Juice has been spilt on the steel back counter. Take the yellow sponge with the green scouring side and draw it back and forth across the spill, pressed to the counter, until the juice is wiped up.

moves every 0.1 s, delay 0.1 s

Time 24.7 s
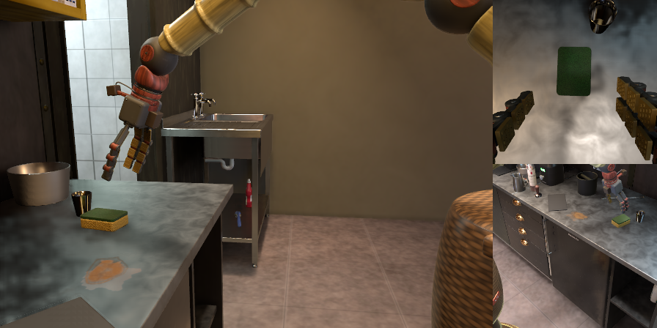C512 R427550489462592508524502597100e542441445

hold
hold
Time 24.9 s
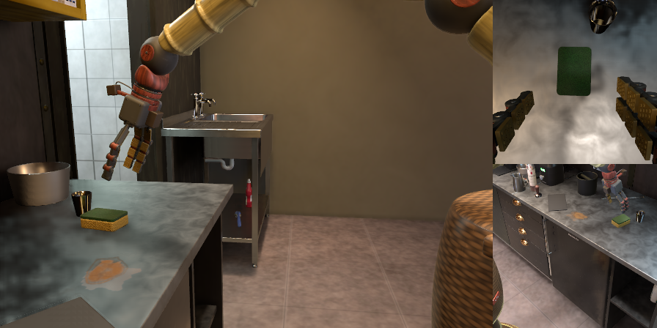C512 R427550489462592508524502597100e542441445

hold
hold
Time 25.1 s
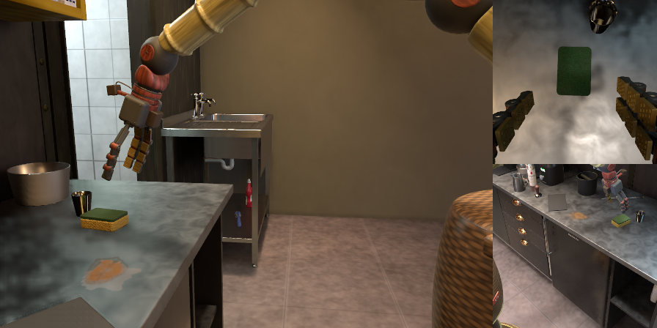C512 R427550489462592508524502597100e542441445

hold
hold
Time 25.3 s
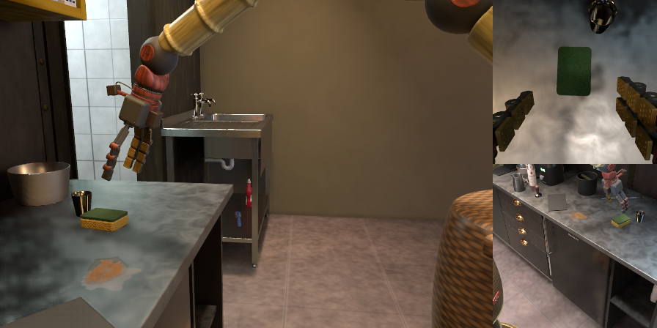C512 R427550489462592508524502597100e542441445

hold
hold
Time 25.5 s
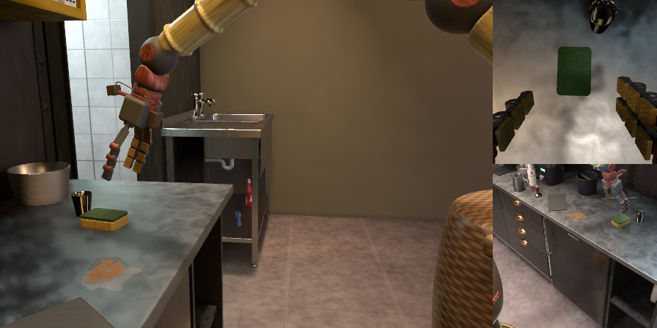C512 R427550489462592508524502597100e542441445

hold
hold
